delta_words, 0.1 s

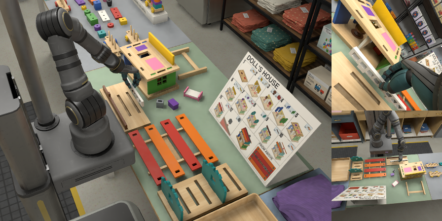R -140 998 1168, 6 99 -12, 90 0 44, 6, tips 13 30 105, 20 48 105, 6 49 105. Base. Camera 1103, 0 70 71, 100 0 0

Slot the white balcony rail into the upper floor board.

R right 3 up 60 away 50 ccw 1 close 6t500506498i500498499m500497499 B500500500
